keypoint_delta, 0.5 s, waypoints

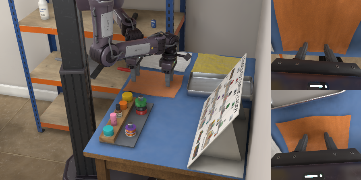R 120 949 1556, 0 100 0, -33 0 -94, 47. L -39 949 1614, 0 100 0, -33 0 -95, 47. Base. Camera 1755, -2 54 84, 100 4 0

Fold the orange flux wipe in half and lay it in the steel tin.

R499515500 L499515500 B500500500
